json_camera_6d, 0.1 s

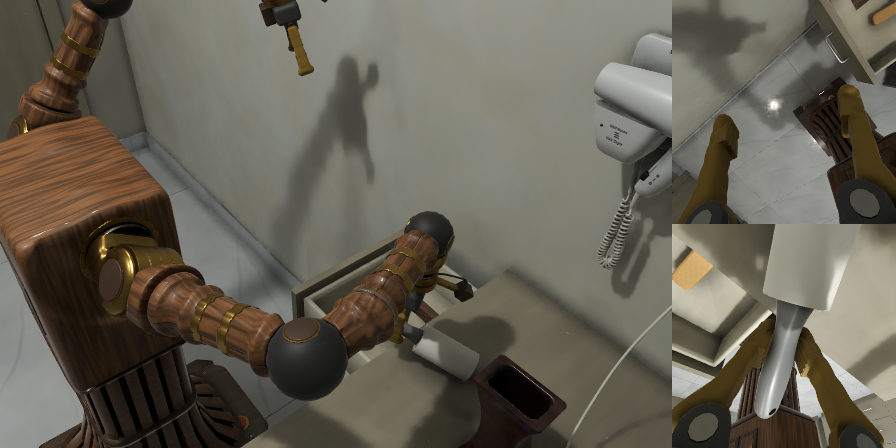R 106 179 1004, -16 78 61, -37 52 -77, 15. L -73 -339 1184, 24 70 67, 23 63 -74, 100. Camera 996, 0 -76 -65
{"right": {"position": [0.106, 0.179, 1.004], "rotation": [0.915, 0.348, -0.203, -0.369, 0.522, -0.769], "gripper": 0.015}, "left": {"position": [-0.073, -0.339, 1.184], "rotation": [0.943, -0.333, 0.005, 0.227, 0.632, -0.741], "gripper": 0.100}}

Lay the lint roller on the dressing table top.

{"right": {"position": [0.131, 0.207, 0.975], "rotation": [0.948, 0.277, -0.159, -0.289, 0.533, -0.796], "gripper": 0.000}, "left": {"position": [-0.073, -0.339, 1.185], "rotation": [0.943, -0.333, 0.005, 0.227, 0.632, -0.741], "gripper": 0.100}}
